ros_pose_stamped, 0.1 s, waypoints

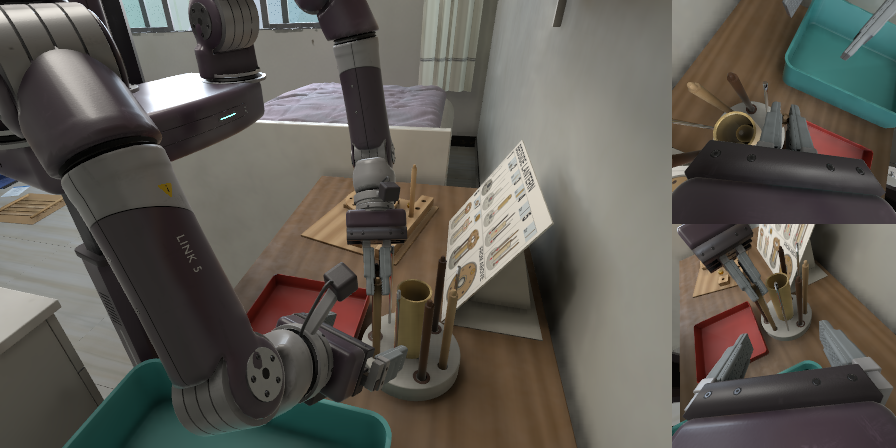R 508 -109 226, 5 82 -57, 100 -7 -1, 94. L 471 18 200, 34 -60 -72, -87 -49 0, 13. Base. Camera 666 -402 598, -46 72 -52, 86 51 -4
right_pose: {position: {x: 0.5076, y: -0.1093, z: 0.2255}, orientation: {x: -0.649, y: -0.603, z: -0.337, w: 0.319}}
right_gripper: {position: 0.0940}
left_pose: {position: {x: 0.4712, y: 0.0179, z: 0.2001}, orientation: {x: 0.801, y: -0.468, z: 0.322, w: 0.189}}
left_gripper: {position: 0.0126}
base: {forward: 0.0000, left: 0.0000, turn_left: 0.000}

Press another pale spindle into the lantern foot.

right_pose: {position: {x: 0.5077, y: -0.1090, z: 0.2256}, orientation: {x: -0.654, y: -0.598, z: -0.338, w: 0.317}}
left_pose: {position: {x: 0.4712, y: 0.0177, z: 0.2010}, orientation: {x: 0.801, y: -0.467, z: 0.324, w: 0.188}}
left_gripper: {position: 0.0000}
